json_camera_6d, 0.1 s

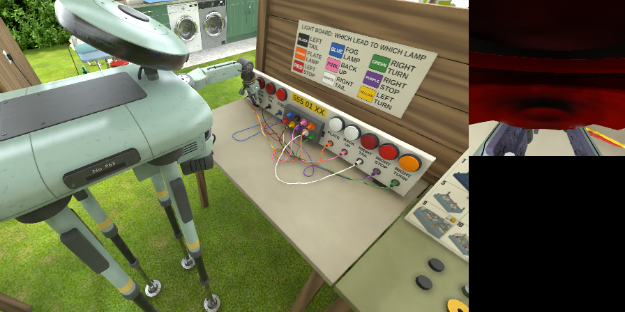R 128 -329 1337, 31 52 80, 62 53 -58, 13. Base. Camera 1559, -1 -73 -68
{"arm": {"position": [0.128, -0.329, 1.337], "rotation": [0.726, -0.670, 0.155, 0.616, 0.533, -0.580], "gripper": 0.013}, "base": [0.000, 0.000, 0.000]}

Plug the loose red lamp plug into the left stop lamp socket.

{"arm": {"position": [0.136, -0.333, 1.338], "rotation": [0.721, -0.679, 0.139, 0.614, 0.534, -0.582], "gripper": 0.000}, "base": [0.000, 0.000, 0.000]}
